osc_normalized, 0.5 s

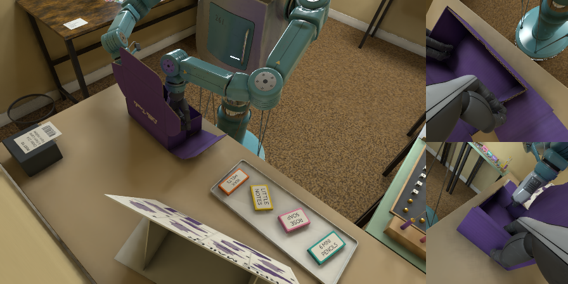R 439 -146 33, 1 1 -100, 12 99 1, 8, tips 16 48 121, 21 70 124, 4 72 124. L 440 96 65, 16 73 -66, -7 68 73, 0, tips 13 -35 123, 21 -43 123, 4 -42 119. Base. Camera 924 574 790, -52 -39 -76, -66 74 8

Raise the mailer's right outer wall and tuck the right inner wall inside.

[0.000, -0.002, -0.005, 0.000, 0.000, 0.000, 1.00, 0.001, 0.007, 0.003, 0.001, -0.016, -0.006, 0.000, -0.012, -0.003, -0.028, -0.111, 0.357, -0.170, 0.029, -0.013, 0.31, -0.003, 0.114, 0.007, -0.001, -0.102, 0.008, 0.004, -0.094, -0.003, 0.000, 0.001, 0.001]
